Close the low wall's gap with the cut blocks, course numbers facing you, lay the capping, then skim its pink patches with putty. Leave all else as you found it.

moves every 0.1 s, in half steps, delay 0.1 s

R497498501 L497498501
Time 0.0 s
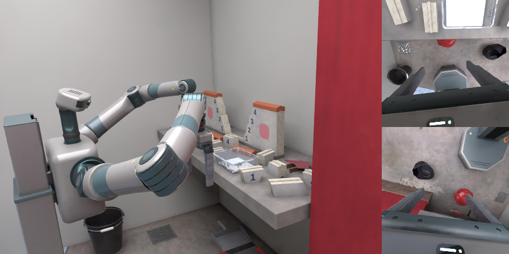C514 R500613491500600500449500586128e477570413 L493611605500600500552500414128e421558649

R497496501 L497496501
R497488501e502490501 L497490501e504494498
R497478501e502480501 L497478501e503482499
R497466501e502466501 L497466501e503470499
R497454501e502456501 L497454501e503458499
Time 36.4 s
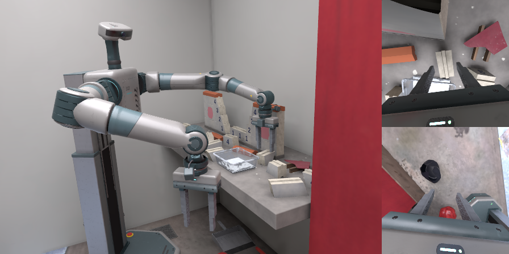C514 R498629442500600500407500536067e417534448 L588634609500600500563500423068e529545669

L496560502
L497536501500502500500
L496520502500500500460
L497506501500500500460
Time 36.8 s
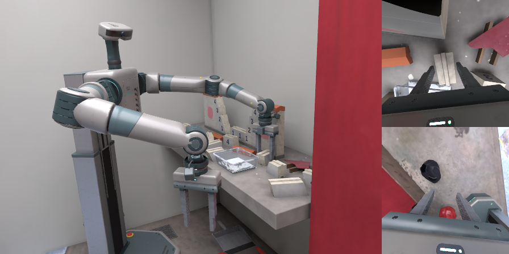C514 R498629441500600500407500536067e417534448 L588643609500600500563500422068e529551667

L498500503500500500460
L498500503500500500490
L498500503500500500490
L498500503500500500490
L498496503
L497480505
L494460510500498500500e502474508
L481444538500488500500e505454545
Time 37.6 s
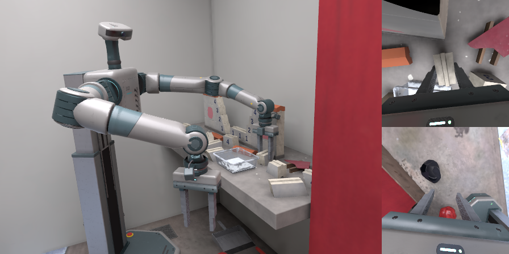C514 R498629441500600500407500536067e417534448 L588643610500600500563500422049e529552667

L464438572500476500500
L445444614499464502500
L431450643499454502500
L422456661499448502500
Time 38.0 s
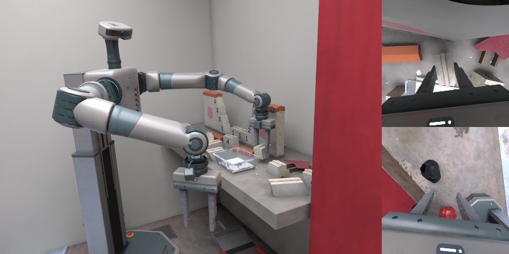C514 R498629441500600500407500536067e417534448 L584635617501600500570500429049e529544679

L418460668499444502500
L417460670501444503500
L417460670501444503500
L416462672501444503500e425470658
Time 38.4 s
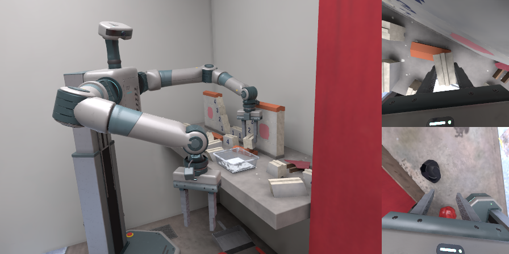C514 R498629442500600500407500536067e417534448 L573629642501600500587499451049e523536707

L416462672499444502500e411470657
L416462672499444502500
L416462672499442502500
L417462670502442501500
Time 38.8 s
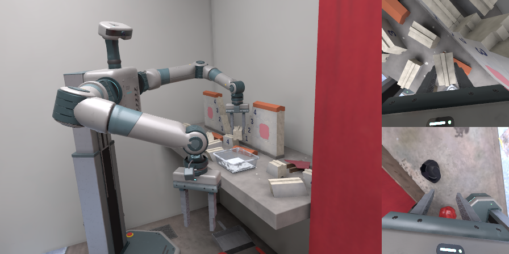C514 R498629442500600500407500536067e417534448 L560623667500600500597500478049e510532732

L419462671502442501500
L421464672502444501500
L428464675502446501500
L450466678501448503500e375514590
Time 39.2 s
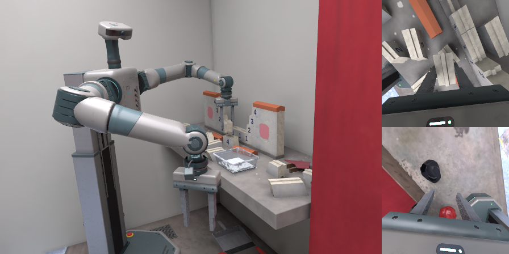C514 R498629442500600500407500536067e417534448 L548617693500600500600500507049e491531753

L480468679502452501500e396512567
L525476674502462501500e439508537
L565484661502472501500e482500510
L593494638500482500500
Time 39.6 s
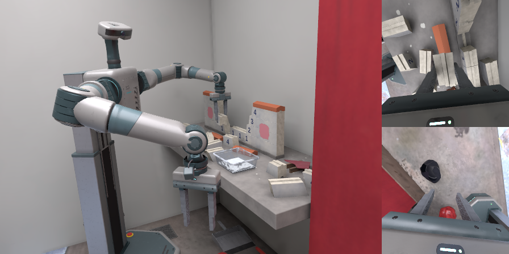C514 R498629442500600500407500536067e418534448 L543613719500600500595500533049e473534766

L600506612
L579524578
L550536548
L526532523
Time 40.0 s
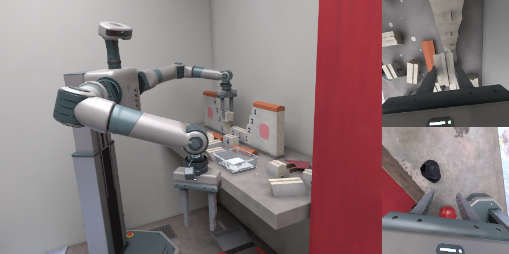C514 R498629442500600500407500536067e418534448 L556614738499600499592502540049e477534764

hold
L503508502501500498500
hold
hold
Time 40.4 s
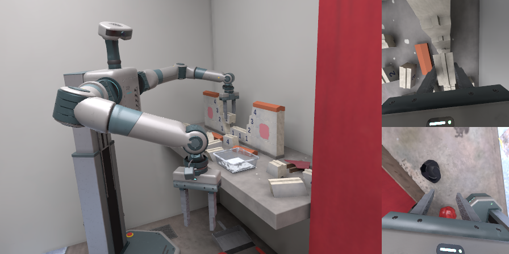C514 R498629442500600500407500536067e417534448 L560618741500600500592501540049e479535762

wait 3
L498496499
hold
L497496498
hold
hold
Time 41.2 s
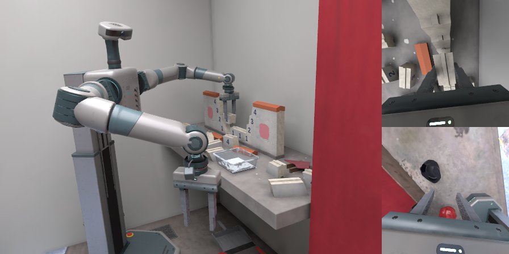C514 R498629442500600500407500536067e418534448 L560618740500600500592501540049e479535762

hold
hold
L500516500
L501536498
L501564498501498498500
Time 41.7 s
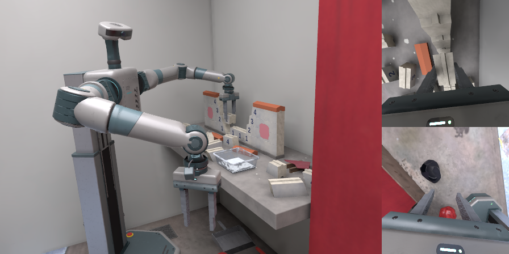C514 R498629442500600500407500536067e418534448 L560619740499600500592501540049e479535762

L500582500
L497584501
L497576501
L497558501
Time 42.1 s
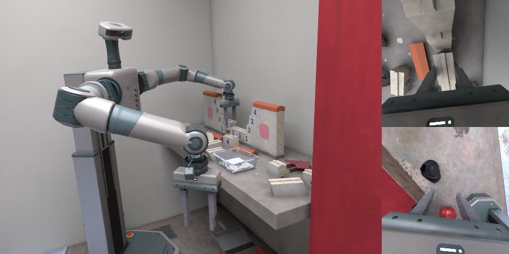C514 R498629442500600500407500536067e418534448 L560631740500600500591500541049e481538761

L497542501
hold
L498512499500500500515
hold
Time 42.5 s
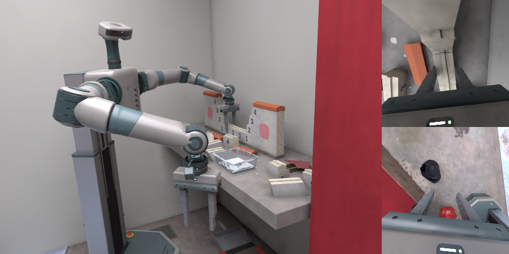C514 R498629442500600500407500536067e418534448 L560638740500600500591500541049e482541760

L500500500
hold
hold
hold
L497494501
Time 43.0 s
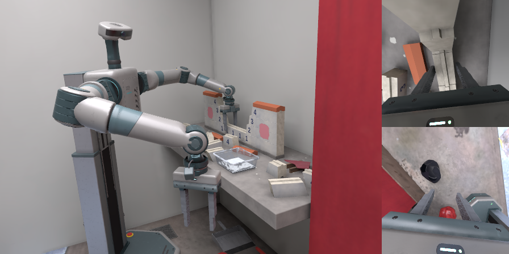C514 R498629442500600500407500536067e418534448 L560638740500600500591500541064e483541760

L497480501e502488497
L498458499500500500503
L505420492
L519392481501500498500
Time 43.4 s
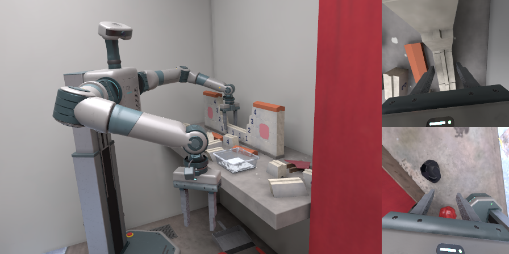C514 R498629442500600500407500536067e418534448 L560635740500600500591500541067e482540760

L548394457502498497500
L577418430502496497500
L605456408503492495500e600474416
L621488394503490495500
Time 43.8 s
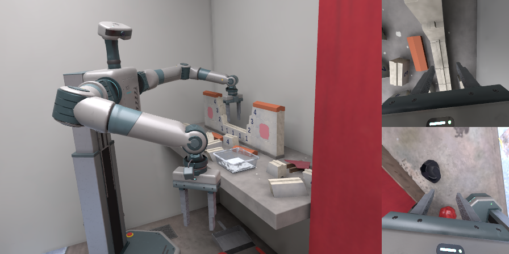C514 R498629442500600500407500536067e418534448 L568620734502600501591498542067e485535758

L630506386504490493500
L630516383503492492500
L620524391504492490500
L604530405503494492500
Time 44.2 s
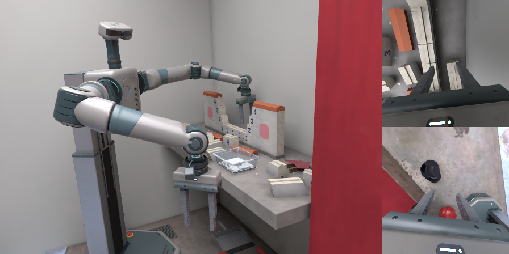C514 R498629442500600500407500536067e418534448 L588621717504600503588495546067e503534742

L573540432501494494500
L543546461
L520538484
hold
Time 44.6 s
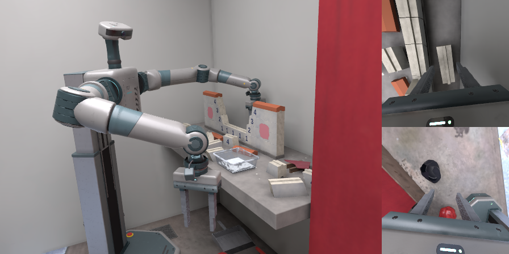C514 R498629441500600500407500536067e417534448 L599627706506600504587493549067e514538726

hold
hold
hold
L503512502
L507528504501502498500
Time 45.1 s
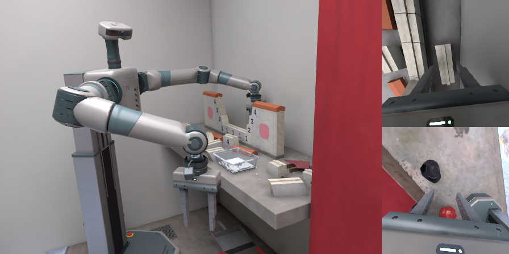C514 R498629442500600500407500536067e417534448 L600629706507600504587492549067e515540725

L506552506
L504570505
L501570503
L499560502
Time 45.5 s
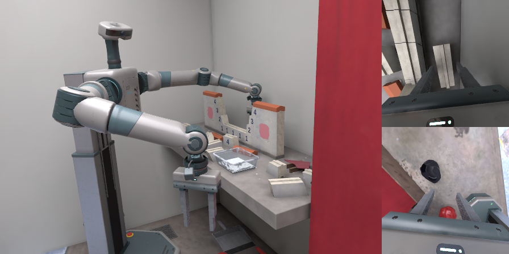C514 R498629442500600500407500536067e417534448 L601635707507600504587492548067e516544723

L497538501
L496520502500500500460
L497506501500500500460
L497500501500500500460
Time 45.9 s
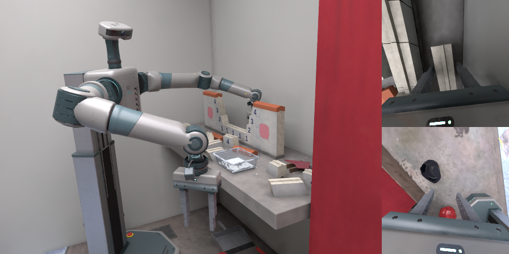C514 R498629442500600500407500536067e417534448 L601643707507600504587492548062e517548721

L498500503500500500460
L499500502501500498490
L499500502501500498490
L499496502501500498490
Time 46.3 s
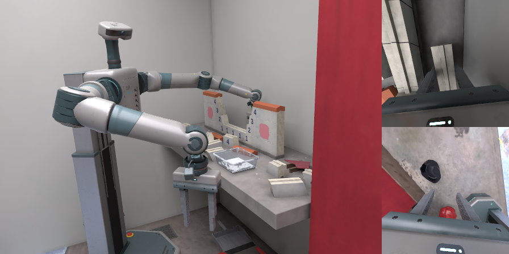C514 R498629442500600500407500536067e417534448 L601643706507600504587492548049e517549721

L499480502
L498456503
L494410506498498499500e494446517
L486370510
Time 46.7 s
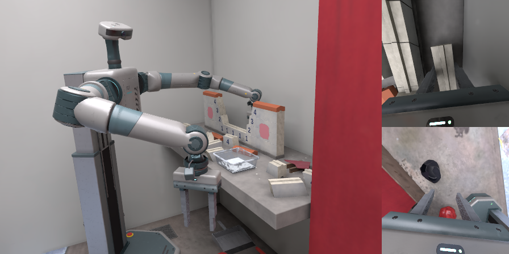C514 R498629442500600500407500536067e417534448 L601642707507600505587491548049e517547721

L465346525498492499500
L441346546499488502500
L410370571499482502500
L388398593499476502500
